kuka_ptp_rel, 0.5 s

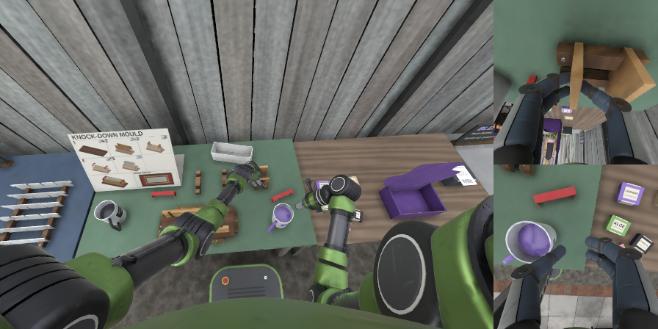R joints 23 -13 113 36 -109 58, 387 -277 995, 23 -4 -97, 23 -97 9, 28, tips 0 -23 146, 12 22 146, -12 22 146. L joints -29 22 46 -6 -22 -136, 570 -107 876, 0 -42 -91, 100 1 0, 7, tips 0 12 145, 12 -13 146, -12 -13 146. Torso joints 834. Base. Camera 101 -6 1824, 51 -3 -86, -7 -100 0

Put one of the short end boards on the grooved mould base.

R: PTP_REL {A1 0.00, A2 -0.05, A3 0.07, A4 0.00, A5 0.00, A6 0.00}
R: GRIP(28.7)
L: PTP_REL {A1 -0.17, A2 -6.79, A3 17.59, A4 -3.34, A5 -11.74, A6 6.01}
L: GRIP(0.0)
L: SET_thumb({thumb_x 0.0, thumb_y -12.7, thumb_z -10.3})
L: SET_index({index_x 0.0, index_y 10.8, index_z -7.2})
L: SET_middle({middle_x 0.0, middle_y 12.3, middle_z -6.7})
